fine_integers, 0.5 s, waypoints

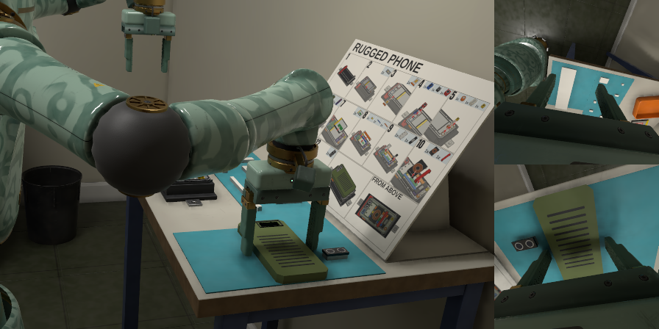R 513 -347 16, 0 0 -100, -100 -1 0, 92. L 436 288 142, 0 0 -100, 100 2 0, 69. Base. Camera 167 -1055 403, 35 88 -33, 94 -34 10
51304,-34694,1563,-22350,22025,-12,9194,43597,28849,14182,21964,22431,48,6894,0,0,0

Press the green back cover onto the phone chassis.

51317,-34712,1480,-22350,22029,-9,4377,43597,28850,14171,21964,22431,45,6894,-2,-6,-3
